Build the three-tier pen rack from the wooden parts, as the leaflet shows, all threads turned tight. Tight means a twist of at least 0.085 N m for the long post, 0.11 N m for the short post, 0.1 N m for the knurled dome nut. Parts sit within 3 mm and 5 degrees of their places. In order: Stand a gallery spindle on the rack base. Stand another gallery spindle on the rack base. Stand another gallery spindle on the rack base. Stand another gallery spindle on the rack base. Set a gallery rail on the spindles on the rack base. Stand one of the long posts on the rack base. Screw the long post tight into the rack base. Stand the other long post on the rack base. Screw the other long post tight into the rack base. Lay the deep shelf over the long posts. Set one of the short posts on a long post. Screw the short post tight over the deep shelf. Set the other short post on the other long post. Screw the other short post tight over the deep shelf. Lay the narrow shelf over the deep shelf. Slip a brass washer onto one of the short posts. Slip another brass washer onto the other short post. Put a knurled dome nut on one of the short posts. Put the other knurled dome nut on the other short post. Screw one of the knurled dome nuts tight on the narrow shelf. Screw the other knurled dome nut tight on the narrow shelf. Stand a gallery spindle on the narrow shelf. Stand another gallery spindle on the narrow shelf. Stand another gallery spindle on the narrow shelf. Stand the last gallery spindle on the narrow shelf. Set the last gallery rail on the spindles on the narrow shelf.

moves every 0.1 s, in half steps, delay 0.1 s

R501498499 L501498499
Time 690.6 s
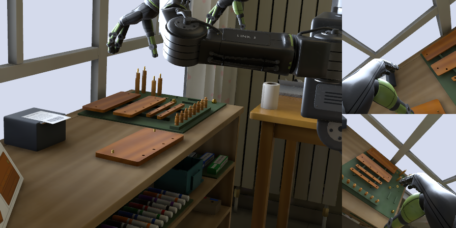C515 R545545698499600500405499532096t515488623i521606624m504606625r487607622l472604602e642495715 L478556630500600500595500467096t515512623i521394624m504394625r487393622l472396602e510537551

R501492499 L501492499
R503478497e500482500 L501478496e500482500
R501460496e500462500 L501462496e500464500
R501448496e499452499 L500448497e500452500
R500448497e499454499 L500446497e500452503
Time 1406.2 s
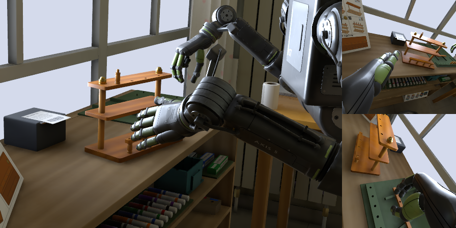C515 R518584672493600496408493462026t515526625i524567625m507567626r490541566l478540559e605577673 L514576513534557574592493462030t556396574i527356596m504347602r482355597l460377585e588572445

R542554575503496500500
R533546561501496499500
R524534546
R513518527
R506506508
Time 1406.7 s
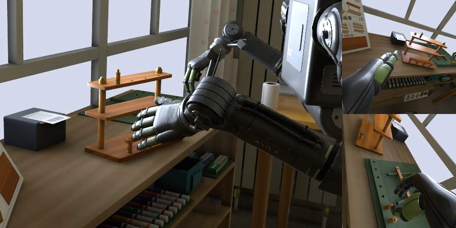C515 R527596689494600497409493460026t515526625i524567625m507567626r490541566l478540559e611578670 L514576513534557574592493462030t556396574i527356596m504347602r482355597l460377585e588572445

hold
hold
R499500499500498500500
hold
R499504499
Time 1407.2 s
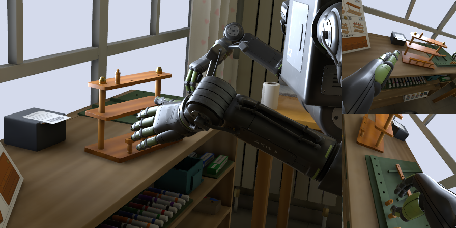C515 R528596689494600497409493459026t515526625i524567625m507567626r490541566l478540559e611578670 L514576513534557574592493462030t556396574i527356596m504347602r482355597l460377585e588572445

R497514497
R497526497
R499534499
R499536499
R499528499
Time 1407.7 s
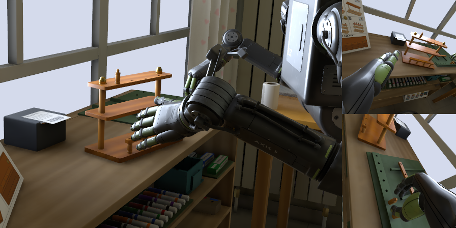C515 R527603689494600497409493459026t515526625i524567625m507567626r490541566l478540559e611580668 L514576513534557574592493462030t556396574i527356596m504347602r482355597l460377585e588572445

R499518499
R500508500
R500504500
hold
hold
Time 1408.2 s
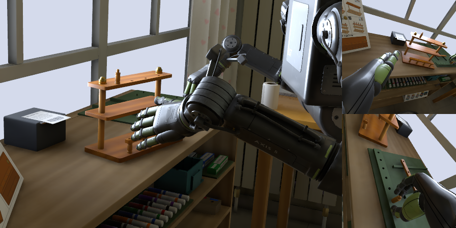C515 R527606689494600497409493459026t515526625i524567625m507567626r490541566l478540559e612581667 L514576513534557574592493462030t556396574i527356596m504347602r482355597l460377585e588572445

Rt500505500i500497500m500496500
Rt500507500i500496500m500494500
Ri500496500
Rt500506500i500495500m500494500
Rt500505500i500495500m500494500
Rt500505500i500495500m500494500
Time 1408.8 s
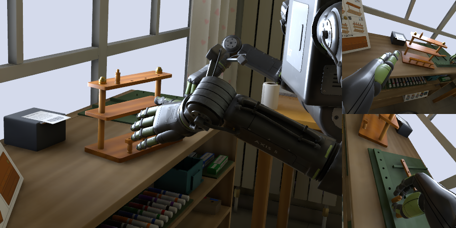C515 R527606689494600497409493459010t515535625i524561625m507559626r490541566l478540559e612581667 L514576513534557574592493462030t556396574i527356596m504347602r482355597l460377585e588572445

Rt500506500i500495500m500494500
Rt500501499i500499500m500494499
Rt501505498i499498499m500498498r500500499
Rt501510496i499496498m499497497r500500497l500500498
Rt501509497i499497499m499499499l501500497
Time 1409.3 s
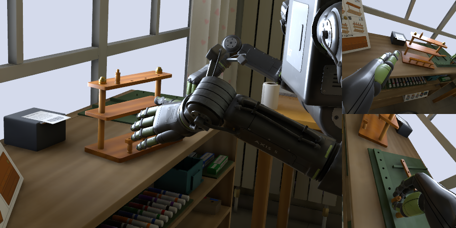C515 R527606689494600497409493459005t515537624i524559625m507555625r490541565l478540559e612581667 L514576513534557574592493462030t556396574i527356596m504347602r482355597l460377585e588572445

R499494499r500500497
R499490499r500500497l501501498
R500484500t500506498i499495498m500498499l500500498
R499478499r500500497l500500498
R494462492
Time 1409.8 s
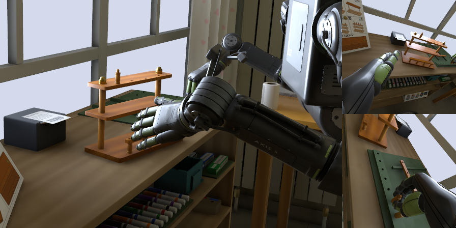C515 R527603688494600497409493459004t515538624i524559625m506554625r491541561l479540555e611580668 L514576513534557574592493462030t556396574i527356596m504347602r482355597l460377585e588572445

R490444482r499500497l500501498
R480434463
R468432441
R461434428r500501499l500501499
R460436424t501507498
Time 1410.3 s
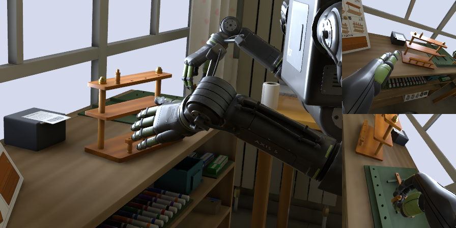C515 R521587677494600497409493459004t514538624i524559625m506554625r490541558l478541553e606577673 L514576513534557574592493462030t556396574i527356596m504347602r482355597l460377585e588572445

R458438423i499495498r500501499l500501499
R460438421t501508498i499494498m500498499r500501499l500500499
R460438421t501509497
R460438424r500501499
R458438423r500501499
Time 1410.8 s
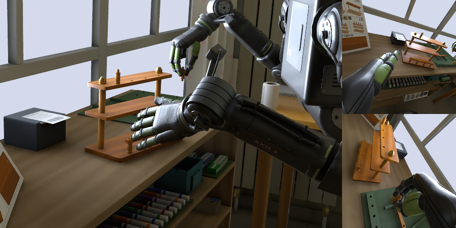C515 R510570656494600497409493459003t514539624i524559625m506554625r490542557l478542551e592568683 L514576513534557574592493462030t556396574i527356596m504347602r482355597l460377585e588572445

R458438423e428436539
R464444431496500501500e437432533
R468452441e449420532
R473460448e459414527
R473466451499502501500e445450508
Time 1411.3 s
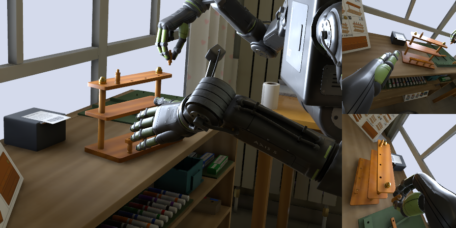C515 R500556637494600496409493459003t514539624i524559625m506554625r490543556l478541551e577547693 L514576513534557574592493462030t556396574i527356596m504347602r482355597l460377585e588572445

R471476449e423510481
R470482445e411542463
R465488435e409526458
R458498420t502507498i498493498e405518451
R452508409499500501500
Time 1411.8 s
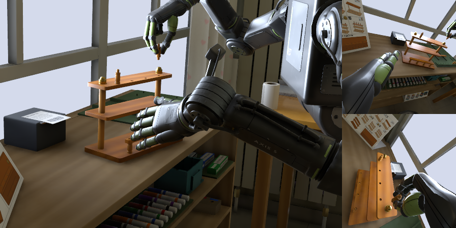C515 R492553622494600496409493459003t514539624i524559625m506554625r490543556l478541551e553551684 L514576513535557574592493462030t556396574i527356596m504347602r482355597l460377585e588571445

R452510406
R457514410
R461518420
R471522441
R484524465
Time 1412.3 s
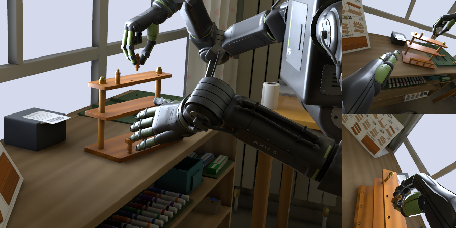C515 R480558599494600495409493459003t514539624i523559625m506554625r490543556l478541551e534556667 L513576513535557574592493462030t556396574i527356596m504347602r482355597l460377585e588572445

R494520486
R500510497
hold
hold
hold
R501502504494500500500
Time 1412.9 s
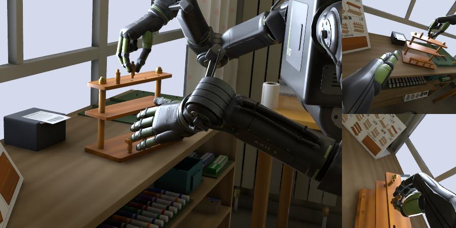C515 R479561597493600495409492460003t514539624i523559625m506554625r490543556l478541551e534558666 L514576513535557574592493462030t556396574i527356596m504347602r482355597l460377585e588572445

R503506508490500502500
R503506506
R503502503
R503502500
R501504501
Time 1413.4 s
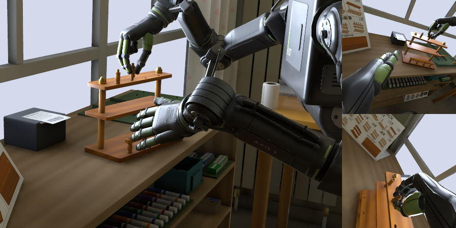C515 R479563598493599491409490460003t514539624i523559625m506554625r490543556l478541551e537560667 L514576513534557574592493462030t556396574i527356596m504347602r482355597l460377585e588572445

R501504501
R501502501i499492497
hold
hold
hold
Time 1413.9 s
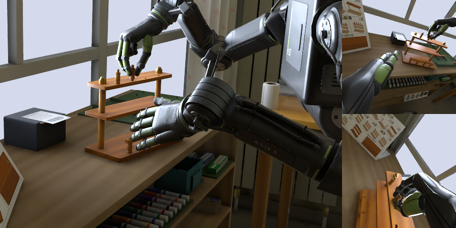C515 R479564598493599491409490460003t514538624i524559625m506554625r490543556l478541551e537560667 L514576513535557574592493462030t556396574i527356596m504347602r482355597l460377585e588572445

Rt502507498i498494498m501500500
R503498500t502505498i499495498
hold
Rr500500501
hold
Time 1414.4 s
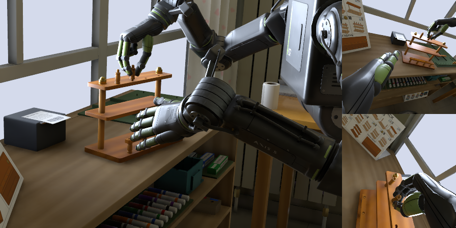C515 R479564598493599491409490460004t515538624i524559625m507554625r490543556l478541551e537560667 L514576513535557574592493462030t556396574i527356596m504347602r482355597l460377585e588572445

R503498500
hold
R503500500t501507498i498494498r500500499
R503504500
R503506500
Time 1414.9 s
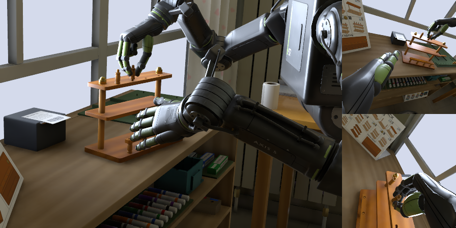C515 R479564598493599491409490460003t515538624i524559625m507554625r490543557l478541551e538560667 L514576513535557574592493462030t556396574i527356596m504347602r482355597l460377585e588572445

R503506500
Rt501503499i499497499
Rt500499500i501500500
Rt500498500i500502500m500502500
Rt500496500i500504500m500505500
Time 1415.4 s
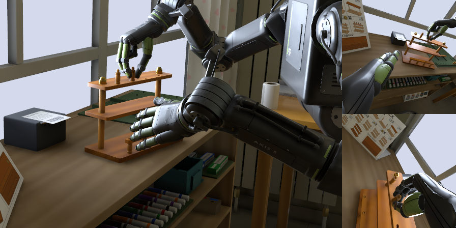C515 R479565598493599491409490460006t515536624i524561625m507554624r490543556l478541551e538561667 L514576513535557574592493462030t556396574i527356596m504347602r482355597l460377585e588572445

Rt500492500i500508500m500512500r500499502l500500501
Rt500492500i500508500m500512500r500499504l501499504
Ri500503500m500508500l500499503
Rm500502501r500499506l501498505
R501496501l500500503
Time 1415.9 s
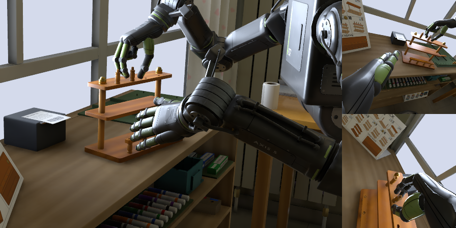C515 R479565598493599491409490460024t515528624i524567625m507567625r490541561l478540555e538561667 L514576513535557574592493462030t556396574i527356596m504347602r482355597l460377585e588572445

R501492501r500499505
R501486501r500500502l500500502
R503478503r500500502
R503460503t500498501i500501501m500502500r500500501
R503440503l501500501
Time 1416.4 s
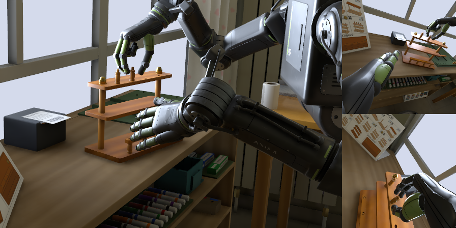C515 R480559598493599491409490460025t514527624i524567626m507567625r490541566l478540559e536559667 L514576513535557574592493462030t556396574i527356596m504347602r482355597l460377585e588572445

R511440520i500501500
R527458549
R540480576l500499501
R547498589
R549508593501500499500
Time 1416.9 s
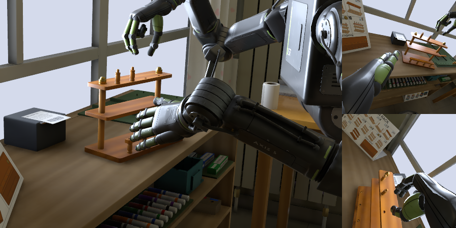C515 R487552612492599491409489460027t514526625i524568625m507568625r490540566l479539560e544553677 L514576513534557574592493462030t556396574i527356596m504347602r482355597l460377585e588572445

R549512593
R537510570
R519504532
hold
hold
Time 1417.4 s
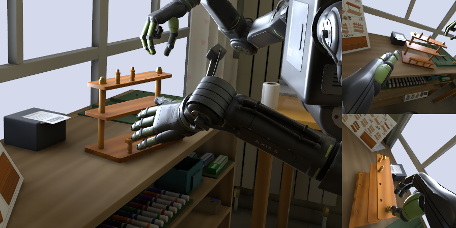C515 R494554626493599491409490460027t514526625i524568625m507568625r490540566l479539560e561550688 L514576513534557574592493462030t556396574i527356596m504347602r482355597l460377585e588572445

hold
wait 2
R501498501
R499500507500498500500e500510497
R496502513500496500500e503520494
R495508520499494501500e507528490
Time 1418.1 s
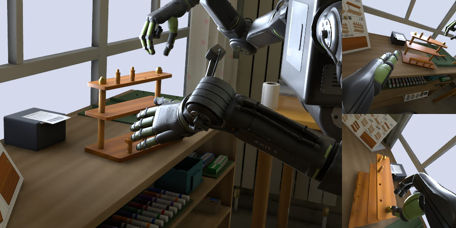C515 R494554627493599491409490459027t514526625i524568625m507568625r490540566l479539560e561552687 L514576513534557574592493462030t556396574i527356596m504347602r482355597l460377585e588572445

R492510528500494503500e513528493
R493516538500492503500e517538489
R495522548499492501500e522544486
R498532559497494503500e534550483
R505540572499496501500e541550481
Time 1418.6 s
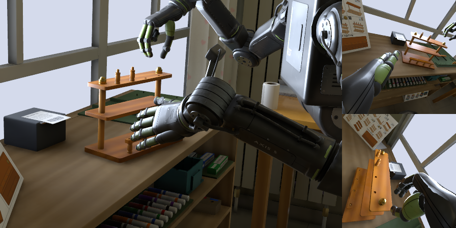C515 R491560639491599489413487453027t514526625i524568625m507568625r490540566l479539560e567562684 L514576513534557574592493462030t556396574i527356596m504347602r482355597l460377585e588572445

R514548583499496501500e548550480
R522556592e556546480
R535562599e562542480
R550566603503504500500e569538478
R563570604504506499500
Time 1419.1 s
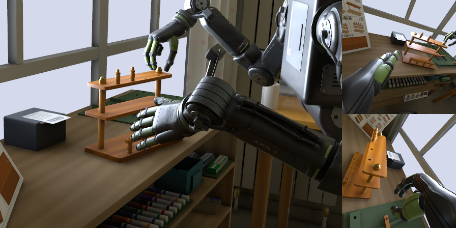C515 R497574661491599488413486452027t514526625i524568625m507568625r490540566l479539560e583575678 L514576513534557574592493462030t556396574i527356596m504347602r482355597l460377585e588572445

R574568601506506497500
R580560595506506497500
R584554585507506496500
R581546574507506496500
R574536562507506496500
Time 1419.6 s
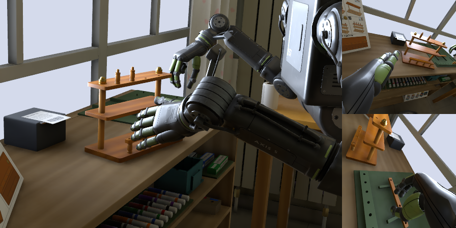C515 R518591687492599493410489457027t514526625i524568625m507568625r490540566l479539560e602580672 L514576513534557574592493462030t556396574i527356596m504347602r482355597l460377585e588572445

R563524548507504496500
R544516532506502497500e532494495
R524508518
R509502506
hold
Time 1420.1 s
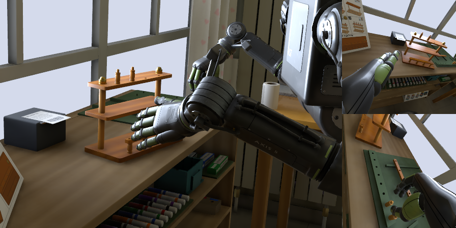C515 R531596697493600497409492459027t514526625i524568625m507568625r490540566l479539560e609579670 L514576513534557574592493462030t556396574i527356596m504347602r482355597l460377585e588572445

hold
hold
hold
R496498499
hold
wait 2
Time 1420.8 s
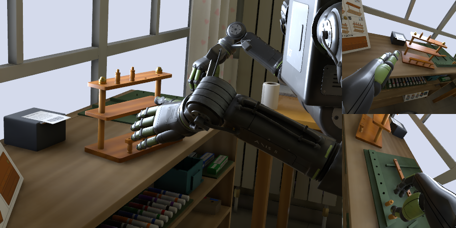C515 R531596697494600497409493459027t514526625i524568625m507568625r490540566l479539560e608579670 L514576513534557574592493462030t556396574i527356596m504347602r482355597l460377585e587572445

R497512497
R497526497
R497534497500502500500
R499536499
R500532500
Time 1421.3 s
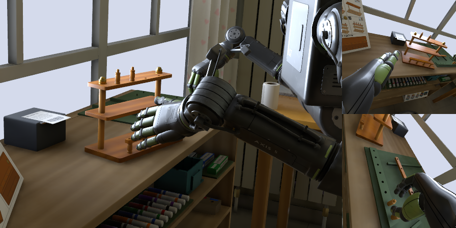C515 R530602696494600497409493460027t514526625i524568625m507568625r490540566l479539560e609581668 L514576513534557574592493462030t556396574i527356596m504347602r482355597l460377585e587572445

R500522500
R499512499
hold
hold
Rt501507500i500495500m500495500
